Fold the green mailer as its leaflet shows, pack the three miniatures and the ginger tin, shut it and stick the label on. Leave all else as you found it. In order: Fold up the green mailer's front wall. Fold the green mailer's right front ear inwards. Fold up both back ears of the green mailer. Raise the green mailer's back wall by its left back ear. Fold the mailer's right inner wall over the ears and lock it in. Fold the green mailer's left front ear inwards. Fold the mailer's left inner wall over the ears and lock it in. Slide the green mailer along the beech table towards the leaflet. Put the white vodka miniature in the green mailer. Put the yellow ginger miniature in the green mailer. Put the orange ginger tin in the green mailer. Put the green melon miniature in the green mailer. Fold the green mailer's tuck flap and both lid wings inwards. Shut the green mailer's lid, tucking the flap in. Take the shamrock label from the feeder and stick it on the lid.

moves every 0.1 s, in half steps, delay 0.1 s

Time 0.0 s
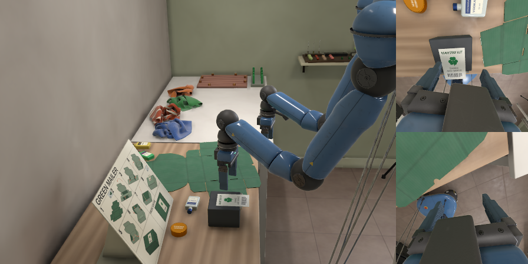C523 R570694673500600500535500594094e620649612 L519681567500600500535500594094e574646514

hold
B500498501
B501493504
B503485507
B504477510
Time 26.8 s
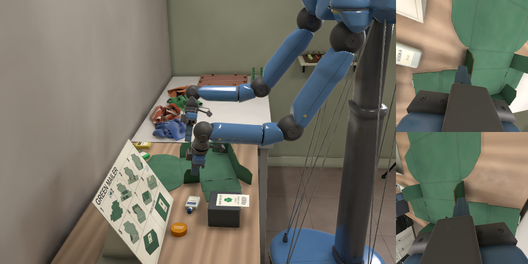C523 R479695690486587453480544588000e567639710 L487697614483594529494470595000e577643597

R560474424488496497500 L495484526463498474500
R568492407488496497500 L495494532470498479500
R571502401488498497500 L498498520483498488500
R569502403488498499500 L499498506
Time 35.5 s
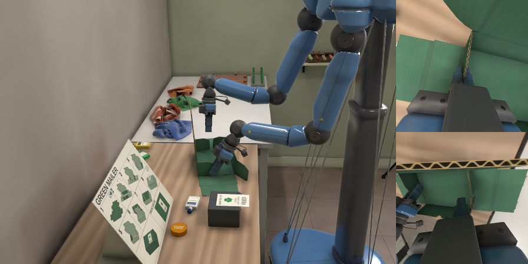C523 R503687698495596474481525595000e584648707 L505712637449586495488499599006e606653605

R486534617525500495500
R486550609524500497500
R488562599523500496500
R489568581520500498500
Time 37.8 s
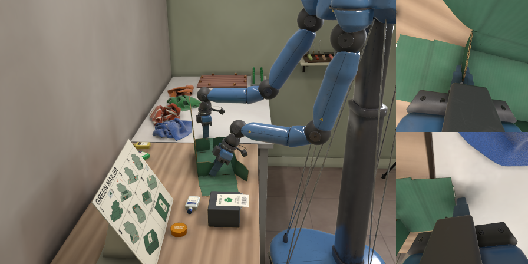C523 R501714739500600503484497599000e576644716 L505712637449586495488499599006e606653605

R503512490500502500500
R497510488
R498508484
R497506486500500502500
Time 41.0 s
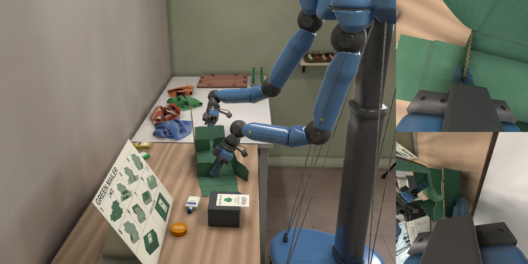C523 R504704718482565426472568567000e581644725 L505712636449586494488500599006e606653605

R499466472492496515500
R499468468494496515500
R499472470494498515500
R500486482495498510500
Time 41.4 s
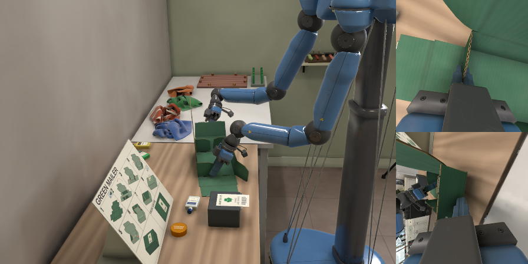C523 R504697712476558422462568563000e586647721 L505712636449586494488500599006e606653605

hold
hold
hold
R496500500
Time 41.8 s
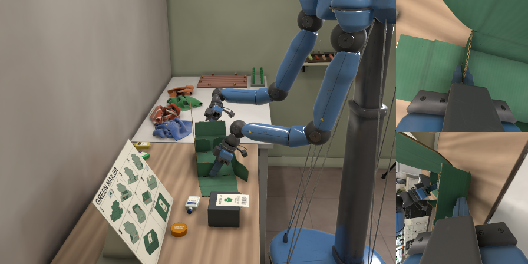C523 R505695711475557421459568561000e588648720 L505712636449586494488500599006e606653605

hold
R493500491500500500540
R487496474500500500540
R486492458500500500540
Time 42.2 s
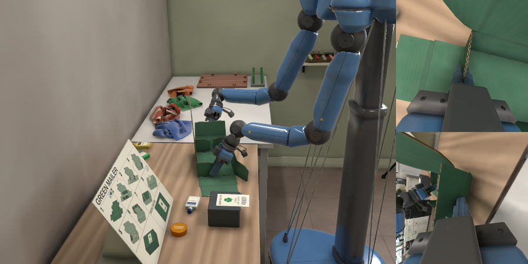C523 R504695709475557421459568562000e588648720 L505712636450586494488500599006e606653605

R493488449500500500538
R499488448
R501490450502502500500
R496500457510506501500
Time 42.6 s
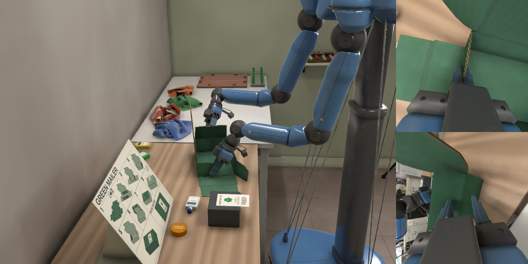C523 R503692698475557422459567562045e591650716 L505712636450586494488500599006e606653605

R493514471520512504500
R492522481528516505500
R495520489532518505500
R497518494531518507500
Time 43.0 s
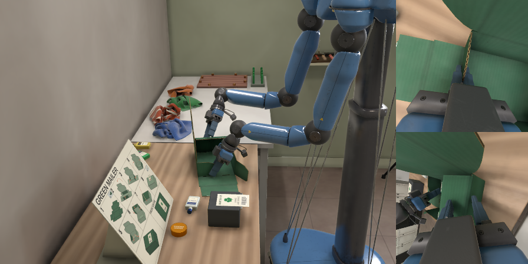C523 R503694693468566432463557573045e598652710 L505712636450586494488500599006e605653605

R498518496531518507500
R498520496530520505500
R498522498530520505500
R498524500532520505500
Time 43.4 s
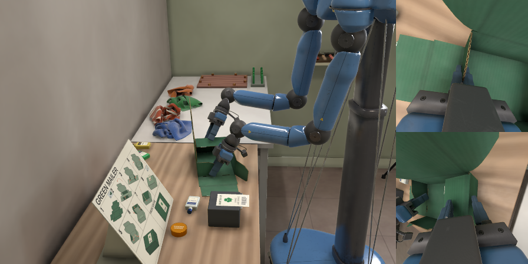C523 R503697692455578457474534590046e607654706 L505712636449586494488500599006e605653605

R498526500532520505500
R498528502532518505500
R498532502532518503500
R497534506526516501500
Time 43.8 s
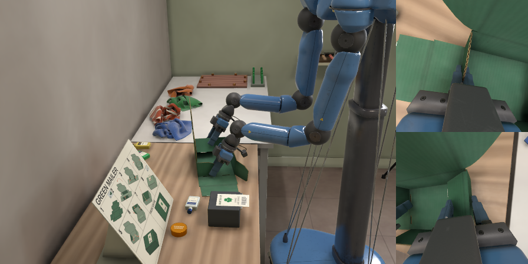C523 R504701691447583483486511598045e614654705 L505712636449586494488500599006e605653605

R497534514516510502500
R495528514508506501500
R495516508
hold
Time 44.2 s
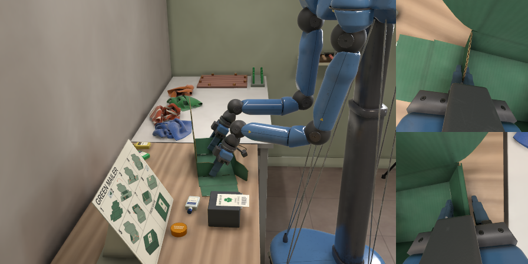C523 R504707693445584496493501600046e615654704 L505712636449586494488500599006e606653605

hold
hold
R495508510504502500460
R492514517508504501460
R493512513506502499460
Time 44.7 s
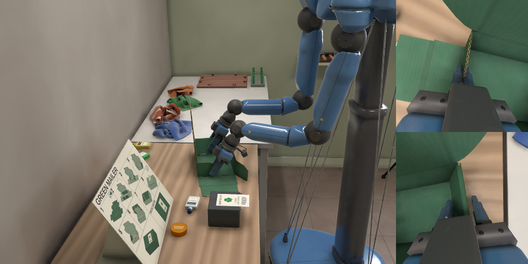C523 R503707694445584497494500600046e614654704 L505712636449586494488500599006e606653605

R495508506
R495506506502502500468
hold
R498506498504502498500
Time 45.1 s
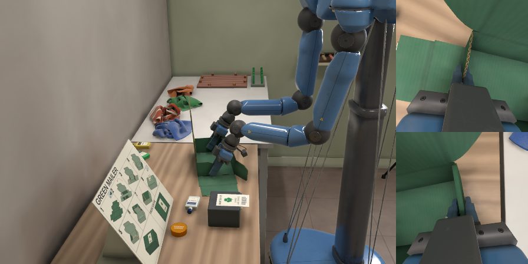C523 R503708696445583498494499600014e614654704 L505712636449586494488500599006e605653605

R498502498
R498500498
hold
hold
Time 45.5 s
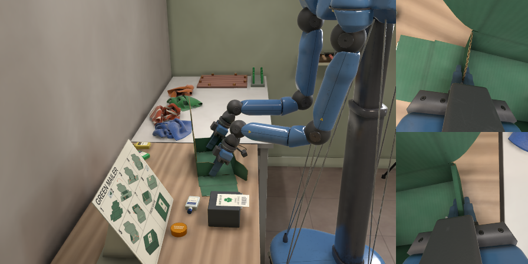C523 R503708696445583498494498600013e614654704 L505712636449586494488500599006e606653605

R496502498
hold
hold
R496512498500502498500
R496520498
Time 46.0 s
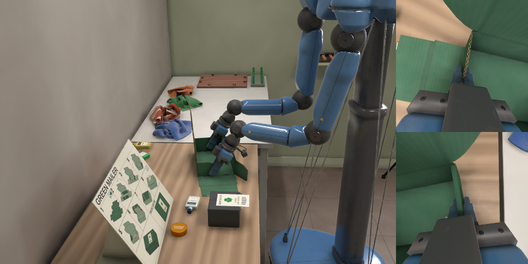C523 R503708696445583498494498600013e614654704 L505712636449586494488500599006e606653605

R494526497
R494532497500502498500
R492538497
R492540499
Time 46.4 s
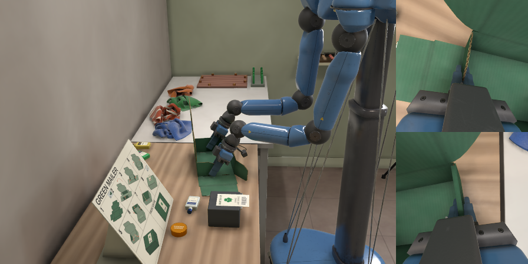C523 R503708696445583497494499600013e613654704 L505712636449586494488500599006e605652605

R492540499
hold
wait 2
R494540497500500496508
R492542497498500496500
